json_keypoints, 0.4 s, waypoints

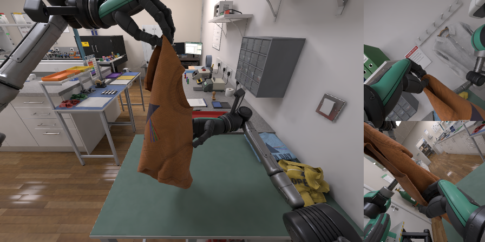R 421 -23 1186, -88 47 -10, 47 88 -1, 18, tips 15 31 124, 21 63 125, 4 65 125, -12 63 122, -28 65 109. L 450 38 1430, -6 -72 -70, 22 67 -71, 0, tips 17 -46 121, 20 -60 126, 5 -57 125, -12 -53 121, -28 -55 109. Base. Head 0 30. Camera 102 0 1448, 85 0 -52, 0 -100 0
{"right": {"points": [525.8, -79.9, 1197.6, 411.5, -40.3, 1185.8, 429.6, -6.6, 1185.4], "thumb": [15.0, 30.6, 124.3], "index": [21.0, 62.9, 125.5], "middle": [3.9, 64.8, 125.3], "ring": [-12.4, 62.5, 121.7], "little": [-27.8, 64.6, 109.0]}, "left": {"points": [456.3, 123.6, 1513.1, 451.8, 44.4, 1422.5, 447.4, 30.9, 1436.6], "thumb": [17.1, -46.0, 121.4], "index": [20.3, -59.8, 125.8], "middle": [4.5, -57.4, 124.7], "ring": [-12.1, -53.1, 121.4], "little": [-28.0, -55.0, 109.3]}, "base": [0.0, 0.0, 0.000], "head": [0.000, 0.525]}

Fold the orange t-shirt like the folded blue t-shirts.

{"right": {"points": [525.7, -79.9, 1197.6, 413.0, -37.3, 1185.8, 428.0, -9.5, 1185.4], "thumb": [15.1, 33.9, 123.6], "index": [21.0, 60.6, 124.9], "middle": [4.0, 62.3, 125.1], "ring": [-12.4, 59.4, 121.7], "little": [-27.8, 61.4, 109.0]}, "left": {"points": [456.3, 123.6, 1513.2, 451.8, 44.4, 1422.6, 447.3, 31.0, 1436.8], "thumb": [18.3, -61.0, 113.9], "index": [20.5, -44.8, 119.8], "middle": [4.7, -52.3, 122.4]}, "base": [0.1, -0.1, 0.000]}
